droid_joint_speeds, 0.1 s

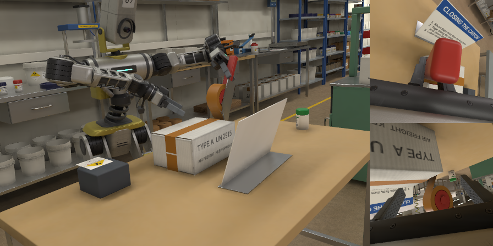R joints 100 24 -108 125 -144 39 71, 384 97 167, 40 72 -57, -87 49 0, 110. L joints 125 87 -105 128 -99 61 72, 450 308 277, 72 -19 -66, 24 -83 50, 22. Torso joints 350. Base. Camera 1532 -648 455, -81 54 -24, 57 82 -7

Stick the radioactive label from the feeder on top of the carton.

[0.00, 0.00, 0.00, 0.00, 0.00, 0.00, 0.00, 0.00, 0.04, 0.10, 0.06, -0.03, 0.12, 0.02, -0.14, 0.99, 0.000, 0.000, 0.000, 0.00]
